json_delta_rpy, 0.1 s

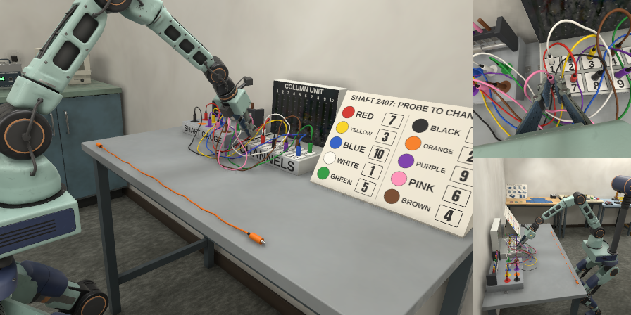R 724 13 86, 63 9 -77, 14 -99 1, 13. Base. Camera -111 -848 402, 63 70 -33, 75 -66 3

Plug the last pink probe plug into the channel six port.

{"arm": {"position": {"x": 0.0, "y": -0.6, "z": -5.6}, "rotation": {"roll": -0.2, "pitch": 0.6, "yaw": 0.0}, "grip": 0.00}}
